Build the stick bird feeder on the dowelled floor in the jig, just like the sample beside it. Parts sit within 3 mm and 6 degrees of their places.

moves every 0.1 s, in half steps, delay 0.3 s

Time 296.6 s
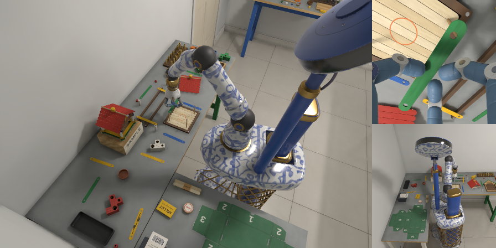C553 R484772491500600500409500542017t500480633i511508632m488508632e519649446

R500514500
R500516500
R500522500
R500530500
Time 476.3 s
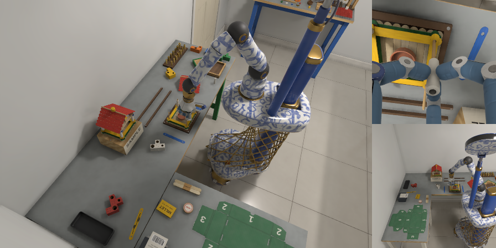C553 R505768467498600503429500430009t500487632i511505632m490506632e557645486

R500544500
R500546500
R500544500
R500538500
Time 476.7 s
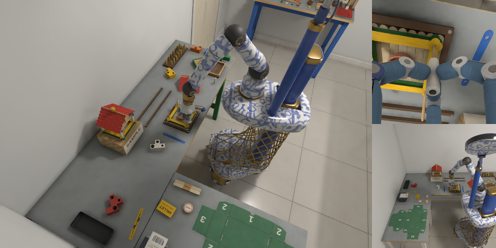C553 R505776467498600503429501430009t500487632i511505632m490506632e553649484

R500530500
R500518500
hold
hold
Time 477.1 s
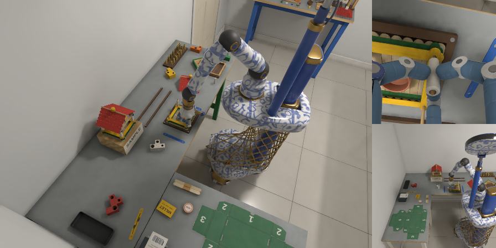C553 R505784467498600503429501430009t500487632i511505632m490506632e548654482

hold
Rt500501499i498499499m502499499
R500498500t500500499i499500500m501500500
R500496500t500499500i501501500m499500500
R500492500t500498500i502501500m498501500
R500470500t500498500m498501499
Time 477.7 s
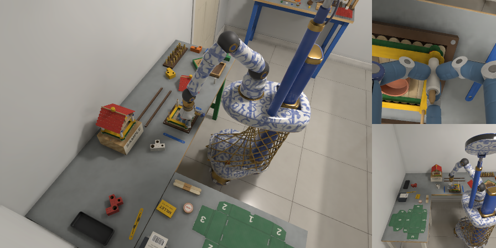C553 R505785467497600503429500430009t500487632i511505632m489506632e548654482

R502442504500502500500t500497500i502501500m497502500
R502422520500510500500t500494500i506504500m494504500
R503418542500516500500i506504500
R503446572498522500500m496503500
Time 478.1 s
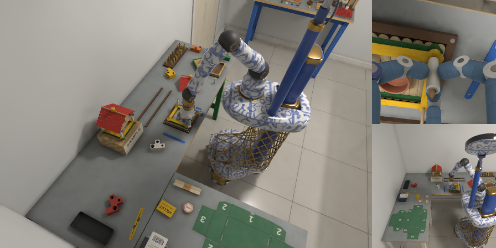C553 R505780467497600503429500430013t500484632i513506632m488507632e552650483

R505482598498528498500t500498501m498501501
R512506610498530498500
R522514610500530500500i501501500
R533516606500530500500
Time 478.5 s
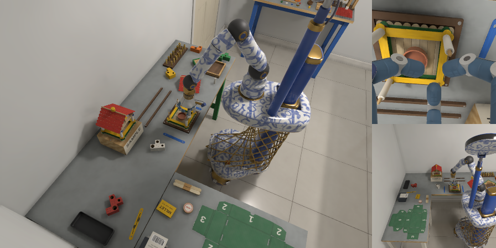C553 R506767478497600502420499440026t500479632i518510632m482511632e559642493

R541516603500530500500
R547514601500530500500
R553514599500530498500
R559516595500530498500
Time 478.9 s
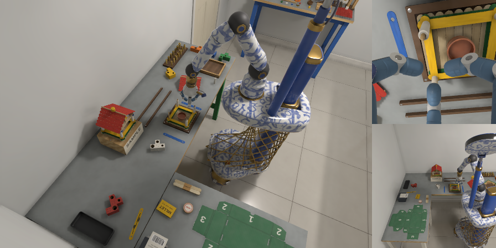C553 R511770501498600502409499459028t500478633i519511632m481511633e560640502

R561516593500530500500
R561514593500530500500
R561514593500530498500
R563516591500530498500
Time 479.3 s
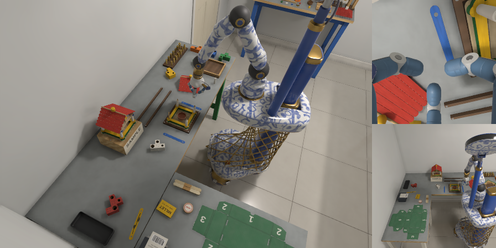C553 R522773519499600501403499478028t500478633i519511632m481511633e562639509

R563516591500530500500
R563514593500530500500
R561514593500530498500
R561516591500530498500
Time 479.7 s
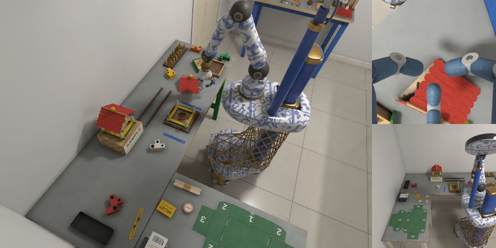C553 R537777541499600500400499503028t500478633i519511632m481511633e565639525

R559514589500530498500
R551512573502524498500
R539508553502518498500
R520504528
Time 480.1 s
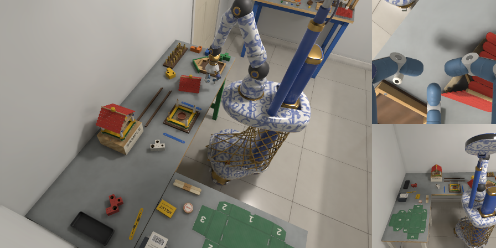C553 R549779558499600500402499522028t500478633i519511632m481511633e569641535

hold
hold
hold
R502514496
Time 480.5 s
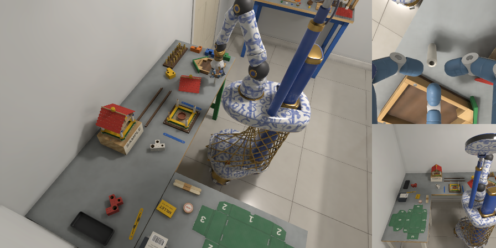C553 R558781570500600500406500535028t500478633i519511632m481511633e572643543

R504530492
R504540494500500502500
R502542498
R500536500
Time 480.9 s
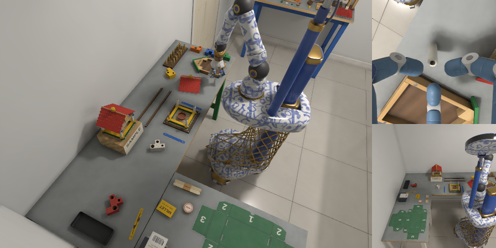C553 R558782570500600500406500535028t500478633i519511632m481511633e571644543

R500526500
R500512498
R500504500
hold
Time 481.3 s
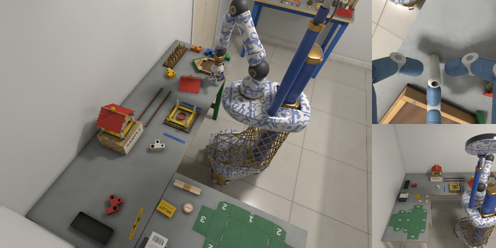C553 R558792569500600500406500535028t500478633i519511632m481511633e568650552

hold
Rt500503500i498499501m503499500
Rt500506500i496498501m505497500
Ri496498500
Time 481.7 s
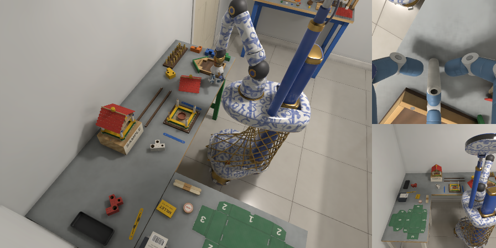C553 R558793569500600500406500535028t500478633i519511632m481511633e568651552

Rt500504500i495497500m505497500
Rt500504500i495497500m505497500
Rt500504500i495497500m505497500
Rt500504500i495497500m505497500
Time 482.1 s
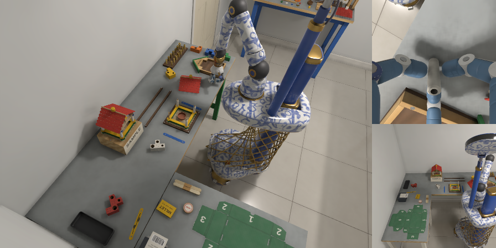C553 R558793569500600500406500535019t500483633i516509633m486508633e568651552

Ri497499499m503499499
Rt500501498i497498497m503498497
Rt500503497i495497495m505497495
R500498500i495497496
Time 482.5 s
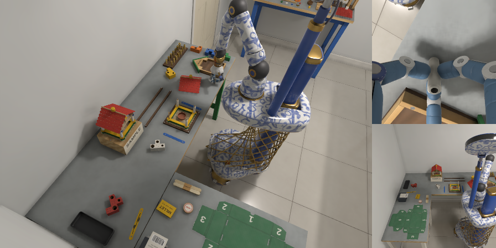C553 R558793569500600500406500535009t500487633i512506634m490506634e568651552

R500492500i496498497m504498497
R500484498
R494470494500502500500
R486456484500504500500
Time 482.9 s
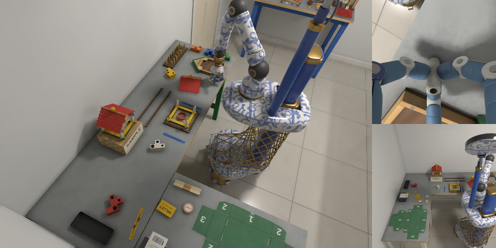C553 R558792569500600500406500535008t500487632i511506632m491505632e568650552

R465458460500506500500
R443466437500508498500
R431474423500510498500e463484413
R429476419500512500500e469488414
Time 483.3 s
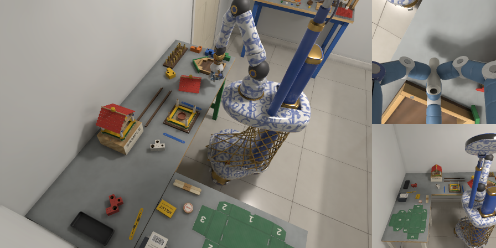C553 R556785567499600500407499537008t500487632i511506632m491505632e569646546

R431476419498512500500e477490422
R429476421498510500500e483492426
R429476421500510502500e487494430
R431476419500510502500e491496432
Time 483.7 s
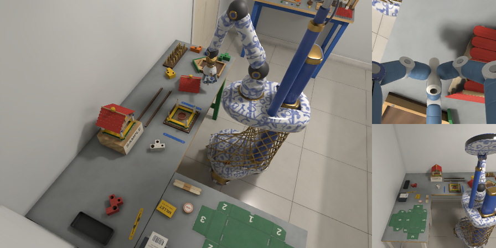C553 R540779549500600500411500545008t500487632i511506632m491505632e562641524

R431476421498510500500
R431478421498510500500
R429478421498512500500
R431476421500512500500
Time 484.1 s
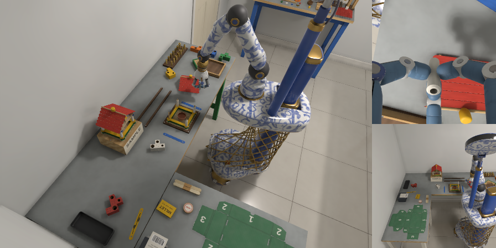C553 R526774534500600501414499551008t500487632i511506632m491505632e560640513

R429476421500510502500
R431476421498510502500
R431476423498510500500
R431476423498510500500
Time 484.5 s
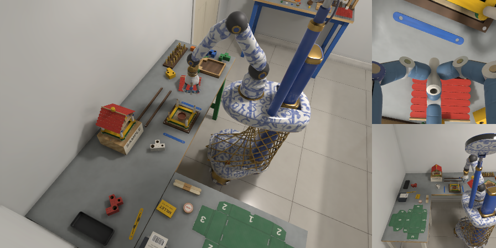C553 R511769517500600501419500558008t500487632i511506632m491505632e558642500

R431478421500510502500
R431478421500512502500
R429478421498512500500
R433486427498510500500
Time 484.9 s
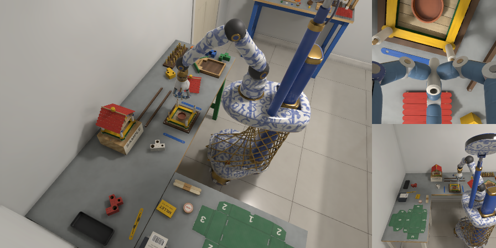C553 R496764501500600500423500564008t500487632i511506632m491505632e555645491

R449504445498508502500
R469520464500506502500
R486516484
R496506496
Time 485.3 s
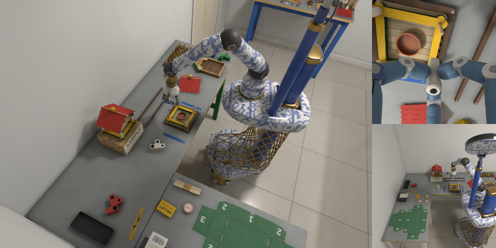C553 R480761484500600501429500570008t500487632i511506632m491505632e548654482

R500500500498500502500m503497498
hold
R500502500
R500510496498500498500
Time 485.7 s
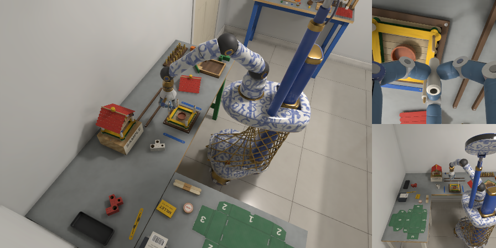C553 R478764482500600501430499571008t500487632i511506632m491505632e547656480

R498516492
R498518494498500498500
R500514498
R500512500
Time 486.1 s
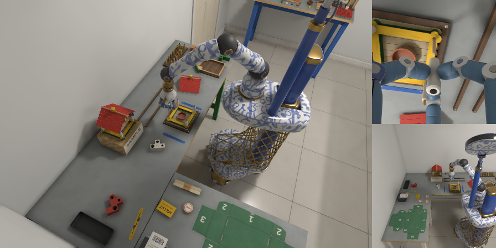C553 R478765481500600499430501572008t500487632i511506632m490505632e546656480

R500514500
R500522500
R500530500
R500540500
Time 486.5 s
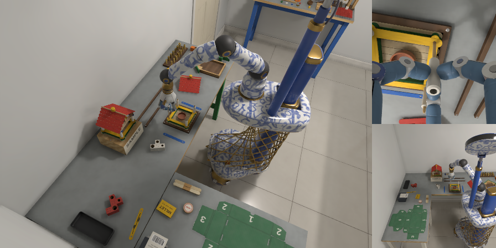C553 R478768480501600499430501572008t500487632i511506632m490505632e544658480

R500546500
R500546500
R500542500
R500534500
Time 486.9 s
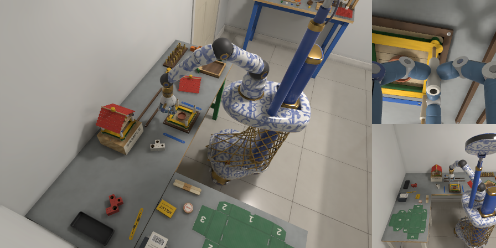C553 R478777480501600499430501571008t500487632i511506632m490505632e541663480

R500524500
R502512502
hold
R500500500
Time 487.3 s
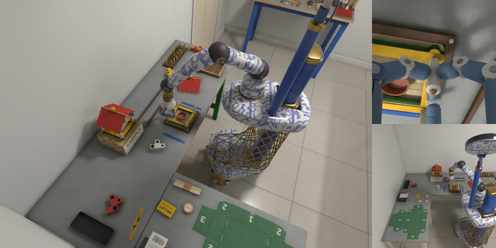C553 R478784480501600499430501572008t500487632i511506632m490505632e538666479

hold
Rt500502498i497499499m503498498
R500498500t500501500i499500500m501499500
R500496500t500499500i501500500m499500500
Rt500499500i501501500m499501500
R500494500t500498499i502501499m498501499e504500494
R500474500t500497500m498501500
